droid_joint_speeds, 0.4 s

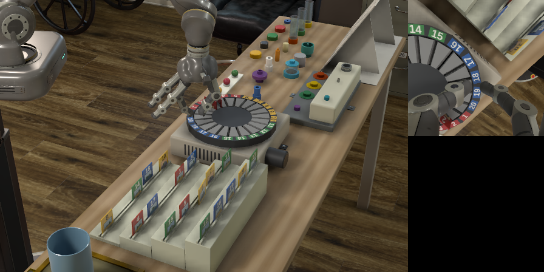R joints -38 41 -35 113 -134 -46 -23, 541 76 162, -4 -2 -100, -96 -29 4, 12, tips 0 -19 176, 30 123 159, 0 16 178, -30 124 157. Torso joints 940. Base. Camera 678 -1537 1104, -6 84 -54, 100 7 0

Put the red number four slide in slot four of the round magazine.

[0.37, -0.09, -0.06, 0.27, 0.08, 0.21, -0.27, 0.92, 0.000, 0.000, 0.000, 0.000, 0.000, 0.000, 0.000, 0.000, 0.000, 0.000, 0.000, 0.000, 0.002, 0.000, 0.000, 0.000]
